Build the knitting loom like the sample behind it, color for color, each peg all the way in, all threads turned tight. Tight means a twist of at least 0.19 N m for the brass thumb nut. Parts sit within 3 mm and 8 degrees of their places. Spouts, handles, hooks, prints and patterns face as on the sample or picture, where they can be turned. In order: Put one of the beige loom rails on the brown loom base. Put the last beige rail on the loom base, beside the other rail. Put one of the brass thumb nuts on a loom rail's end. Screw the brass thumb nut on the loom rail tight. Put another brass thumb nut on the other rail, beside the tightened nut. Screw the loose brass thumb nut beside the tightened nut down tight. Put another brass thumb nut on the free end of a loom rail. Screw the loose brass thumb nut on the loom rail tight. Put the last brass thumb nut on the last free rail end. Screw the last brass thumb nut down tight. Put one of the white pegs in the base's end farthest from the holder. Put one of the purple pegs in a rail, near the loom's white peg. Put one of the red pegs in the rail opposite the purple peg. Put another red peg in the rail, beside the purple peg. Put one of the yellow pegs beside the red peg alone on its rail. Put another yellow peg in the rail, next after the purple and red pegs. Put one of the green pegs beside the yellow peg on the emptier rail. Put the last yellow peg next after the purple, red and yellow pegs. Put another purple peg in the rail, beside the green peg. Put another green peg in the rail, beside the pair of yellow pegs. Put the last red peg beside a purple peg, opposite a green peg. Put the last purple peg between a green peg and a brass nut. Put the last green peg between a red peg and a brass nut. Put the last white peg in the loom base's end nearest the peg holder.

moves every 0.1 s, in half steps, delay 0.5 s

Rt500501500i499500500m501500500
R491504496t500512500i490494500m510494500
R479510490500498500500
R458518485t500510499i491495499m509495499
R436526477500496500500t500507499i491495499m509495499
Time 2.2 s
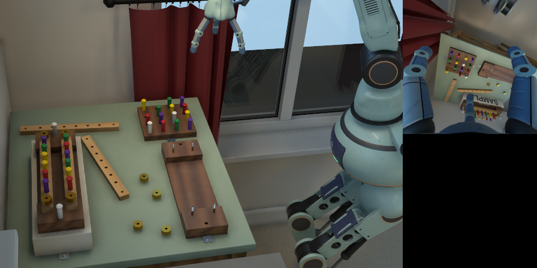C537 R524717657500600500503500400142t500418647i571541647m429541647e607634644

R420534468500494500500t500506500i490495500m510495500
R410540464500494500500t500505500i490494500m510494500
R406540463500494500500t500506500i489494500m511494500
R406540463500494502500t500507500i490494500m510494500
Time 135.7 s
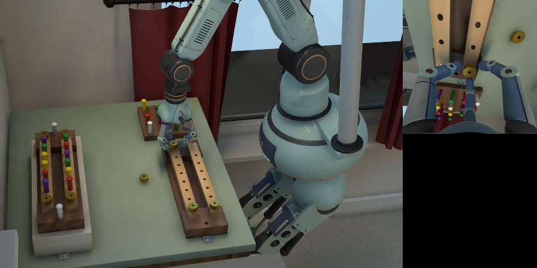C537 R494772606499600500400499504038t500474646i523514646m477513646e541640626

R500500500500396500500
R500500500502396500500
R500502500502396500500
R500502498500396500500
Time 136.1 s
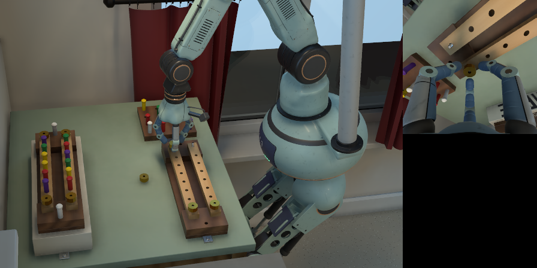C537 R494772606499600500426499433038t500474646i523514646m477513646e541640626

R500500500500398500500
R500500500500396500500
R500500500500396500500
R500502500500396500500
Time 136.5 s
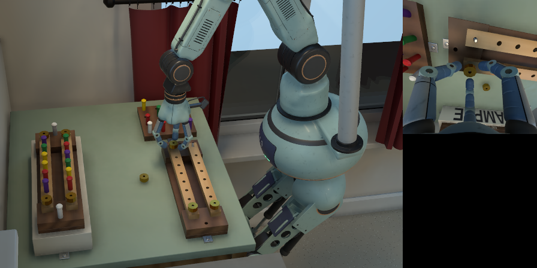C537 R494772606499600500495500400038t500474646i523514646m477513646e541640626

R500502500500396500500t500510500i491494500m509495500
R500502500500396500500t500503499i495497498m506497498
R500500500500406500500t500502500i498498500m503498500
R500500500500426500500t500503500i499499500m504498500
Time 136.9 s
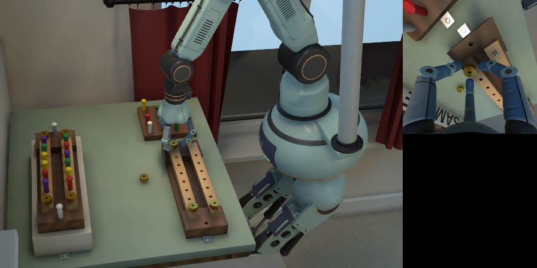C537 R494773606499600500558500419038t500474646i523514646m477513646e541640626

R500500500500452500500t500503501i502501501m502499501
R500500500500478500500t500503501m504498501
Ri499499500m502499499
Rt500506497i490495496m509495495
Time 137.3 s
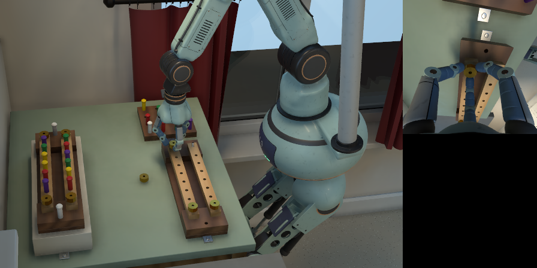C537 R494773606499600500600501491026t500479646i518511646m483510646e540640626

Rt500508496i488493495m511494494
R500500502500512500500t500508496i489494495m512493494
R500498502500532500500t500509496i488493494m514492493
R500498500500558500500t500511494i486492492m516491490
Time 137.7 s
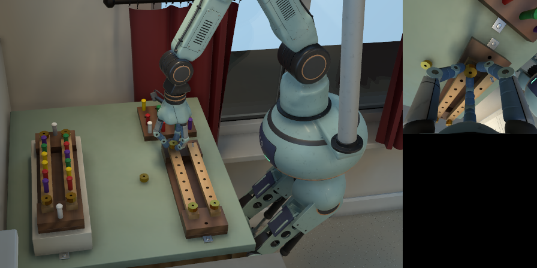C537 R494773605499600500598501521024t500481647i520511646m484509647e540640626

R500500500500584500500t500513493i484491491m518490489
R500500502500600500500t500511494i485492492m516492491
R500498502500604500500t500513494i483491491m517491490
R502498500500606500500t500515493i481490489m519489488
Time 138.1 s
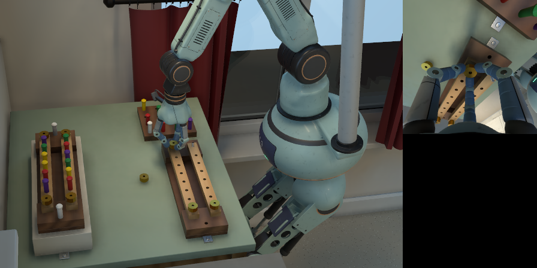C537 R494773606499600500599501515020t500482646i516509645m485508646e540640626

R502498500500604500500t500516491i479489487m522488486
R502498500500604500500t500517491
R502498500500606500500
R502498500500606500500
